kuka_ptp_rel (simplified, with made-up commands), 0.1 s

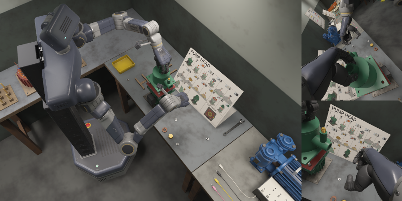R joints 55 49 -47 98 59 -90 3, 513 -244 238, -8 25 -97, 96 29 0, 23, tips 16 21 107, 17 73 108, 6 44 74, -10 40 66, -22 39 60. L joints 16 81 -65 83 84 -77 -10, 489 -58 316, 0 0 -100, -29 96 0, 25, tips 14 -27 124, 24 -66 125, 6 -68 126, -10 -43 56, -22 -42 51. Torso joints 574. Base. Camera 186 -902 1466, 14 50 -86, 95 -31 -3

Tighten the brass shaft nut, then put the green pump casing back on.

R: PTP_REL {A1 -0.01, A2 -0.01, A3 -0.01, A4 0.06, A5 -0.02, A6 -0.02, A7 0.05}
R: GRIP(22.6)
L: PTP_REL {A1 -0.25, A2 1.53, A3 1.38, A4 -0.62, A5 1.02, A6 -1.52, A7 0.20}
L: GRIP(10.8)
